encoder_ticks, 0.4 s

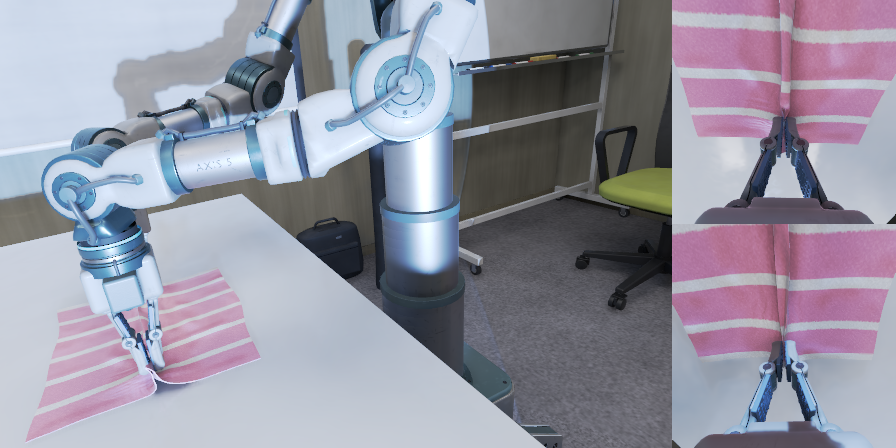R joints 27 6 -35 65 20 -84 -62, 486 -114 28, 1 1 -100, 100 1 1, 2. L joints 25 2 -27 64 13 -86 -67, 485 117 28, -1 0 -100, -100 -1 1, 2. Torso joints 491. Base. Camera 435 599 334, -37 -86 -36, -90 43 -10
2360,2120,1651,2783,2277,1091,1337,2,2335,2076,1742,2780,2199,1067,1290,2,491,0,0,2048

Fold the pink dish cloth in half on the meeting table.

2354,2121,1669,2827,2268,1048,1337,1,2331,2075,1756,2822,2191,1025,1288,1,491,0,0,2048
